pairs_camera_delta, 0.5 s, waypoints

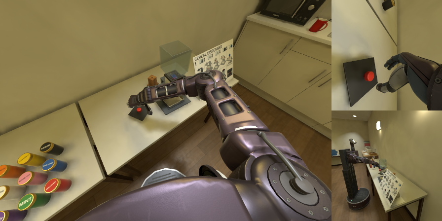R -178 -31 683, -4 11 99, -100 6 -4, 48, tips 13 9 104, 20 70 105, 6 70 105, -8 34 56, -18 33 50. Base. Camera 641, 0 -56 -83

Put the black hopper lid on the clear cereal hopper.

position x=-1 y=+27 z=+55 rotation rx=-0.1 ry=-0.3 rz=-0.3 grip=+1 thumb thumb_x=+0 thumb_y=+0 thumb_z=+0 index index_x=+0 index_y=+0 index_z=+0 middle middle_x=+0 middle_y=+0 middle_z=+0 ring ring_x=+0 ring_y=+0 ring_z=-1 little little_x=+1 little_y=+0 little_z=+0 | base forward=+0 left=+0 turn_left=+0.0
